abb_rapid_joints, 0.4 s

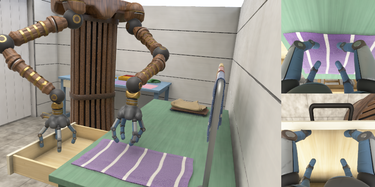R joints 86 71 -142 111 45 -55 -30, 368 -426 744, 0 0 -100, 18 98 0, 149, tips 0 -85 179, 80 3 179, 0 84 179, -84 0 179. L joints 0 66 -98 60 70 -62 -35, 722 -179 861, 10 -14 -99, 17 98 -12, 85, tips 0 52 179, 52 0 179, 0 -52 179, -52 0 179. Torso joints 492. Base. Camera 1603 -758 1343, -79 58 -22, 58 81 7
T_ROB_R: MoveAbsJ [86.3,70.5,-142.0,111.2,45.0,-55.1,-30.2], vmax, fine, tool0;
T_ROB_R: g_MoveTo 149.4;
T_ROB_R: Set_thumb [0.0,-85.0,179.3];
T_ROB_R: Set_index [79.9,2.6,179.3];
T_ROB_R: Set_middle [0.2,84.1,179.4];
T_ROB_R: Set_ring [-84.0,-0.2,179.1];
T_ROB_L: MoveAbsJ [-0.4,66.1,-97.7,59.6,70.4,-62.0,-34.5], vmax, fine, tool0;
T_ROB_L: g_MoveTo 84.9;
T_ROB_L: Set_thumb [0.0,52.4,178.9];
T_ROB_L: Set_index [51.6,0.2,178.7];
T_ROB_L: Set_middle [0.0,-52.1,178.6];
T_ROB_L: Set_ring [-52.0,-0.2,178.6];
Set_torso [491.7];
Set_base [0.0,0.0,0.0];

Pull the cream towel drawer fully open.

T_ROB_R: MoveAbsJ [88.4,71.8,-143.9,112.0,43.9,-53.4,-31.4], vmax, fine, tool0;
T_ROB_R: g_MoveTo 149.3;
T_ROB_R: Set_thumb [0.0,-85.0,179.2];
T_ROB_R: Set_index [93.5,-5.5,177.2];
T_ROB_R: Set_middle [0.2,84.1,179.3];
T_ROB_L: g_MoveTo 85.2;
T_ROB_L: Set_thumb [0.0,52.6,178.9];
T_ROB_L: Set_index [52.0,0.2,178.8];
T_ROB_L: Set_middle [0.0,-51.8,178.6];
T_ROB_L: Set_ring [-52.4,-0.3,178.6];
